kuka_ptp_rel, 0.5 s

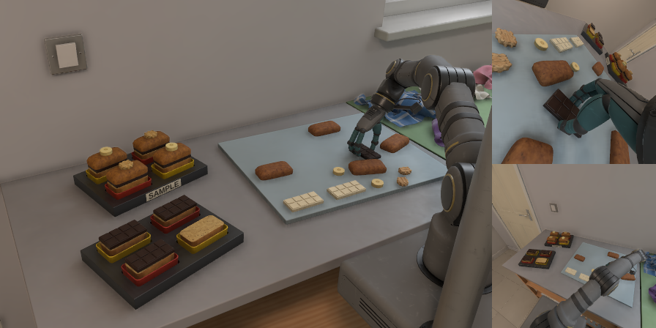R joints 32 63 6 49 26 89 -126, 523 -161 24, 0 0 -100, -4 100 0, 39, tips 13 12 104, 18 64 105, 4 64 105. Torso joints 535. Base. Camera -397 692 693, 76 -41 -51, -47 -88 1

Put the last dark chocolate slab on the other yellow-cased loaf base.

PTP_REL {A1 0.04, A2 -3.76, A3 0.29, A4 0.83, A5 0.26, A6 2.17, A7 2.08}
GRIP(23.7)
